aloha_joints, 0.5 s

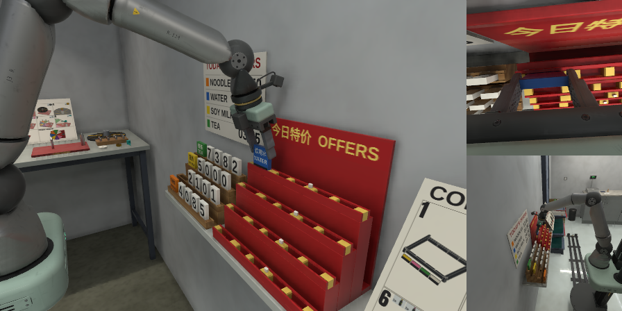R joints 17 18 -1 95 9 48 -24, 590 -157 227, 34 0 -94, 1 -100 0, 57. Torso joints 504. Base. Camera 184 -683 408, 50 82 -28, 85 -52 0
[0.303, 0.314, -0.021, 1.664, 0.155, 0.837, -0.413, 0.52, 0.504, 0.000, 0.000, 0.000]

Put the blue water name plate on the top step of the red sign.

[0.305, 0.321, -0.019, 1.680, 0.159, 0.814, -0.418, 0.43, 0.504, 0.000, 0.000, 0.000]
